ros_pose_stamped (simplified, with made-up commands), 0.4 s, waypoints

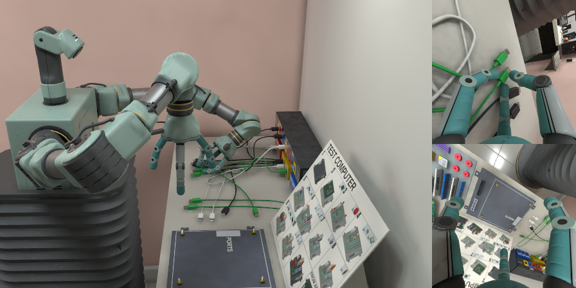R 389 -271 304, 0 0 -100, 0 100 0, 142, tips 0 -82 147, 71 41 147, -71 41 147. L 432 310 20, -76 -27 -59, -56 -20 81, 22, tips 0 19 147, 17 -9 147, -17 -9 147. Base. Camera 446 -1233 805, 2 91 -41, 100 -2 0
right_pose: {position: {x: 0.3887, y: -0.2710, z: 0.3037}, orientation: {x: 0.000, y: -1.000, z: 0.000, w: 0.001}}
right_gripper: {position: 0.1421}
right_thumb: {thumb_x: 0.0000, thumb_y: -0.0818, thumb_z: 0.1467}
right_index: {index_x: 0.0707, index_y: 0.0408, index_z: 0.1467}
right_middle: {middle_x: -0.0707, middle_y: 0.0408, middle_z: 0.1467}
left_pose: {position: {x: 0.4316, y: 0.3097, z: 0.0201}, orientation: {x: 0.728, y: -0.515, z: -0.263, w: 0.368}}
left_gripper: {position: 0.0218}
left_thumb: {thumb_x: 0.0000, thumb_y: 0.0189, thumb_z: 0.1467}
left_index: {index_x: 0.0168, index_y: -0.0089, index_z: 0.1468}
left_middle: {middle_x: -0.0168, middle_y: -0.0085, middle_z: 0.1468}
base: {forward: 0.0000, left: 0.0000, turn_left: 0.000}

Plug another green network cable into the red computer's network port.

right_pose: {position: {x: 0.3889, y: -0.2702, z: 0.3037}, orientation: {x: 0.000, y: -1.000, z: 0.000, w: 0.001}}
left_pose: {position: {x: 0.4276, y: 0.3098, z: 0.0141}, orientation: {x: 0.727, y: -0.517, z: -0.263, w: 0.367}}
left_gripper: {position: 0.0000}
left_thumb: {thumb_x: 0.0000, thumb_y: 0.0026, thumb_z: 0.1390}
left_index: {index_x: -0.0035, index_y: 0.0022, index_z: 0.1353}
left_middle: {middle_x: 0.0032, middle_y: 0.0018, middle_z: 0.1353}
base: {forward: 0.0001, left: -0.0001, turn_left: 0.000}
